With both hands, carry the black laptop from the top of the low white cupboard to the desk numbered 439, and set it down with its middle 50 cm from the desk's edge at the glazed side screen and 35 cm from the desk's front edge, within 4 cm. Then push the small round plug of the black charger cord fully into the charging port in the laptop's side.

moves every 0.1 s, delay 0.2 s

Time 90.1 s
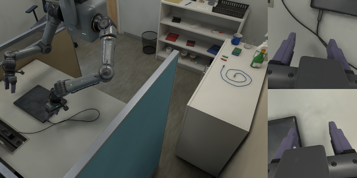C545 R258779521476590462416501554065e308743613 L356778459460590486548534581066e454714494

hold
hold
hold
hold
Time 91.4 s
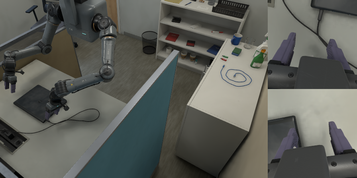C545 R258779521476590463416500554065e308743613 L356778459460590486548534581066e454714494

hold
hold
hold
hold
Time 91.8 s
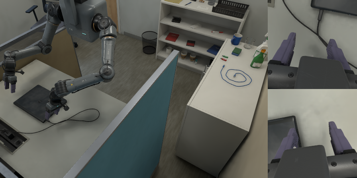C545 R258779521476590463416500554065e308743613 L356778459460590486548534581066e454714494

done
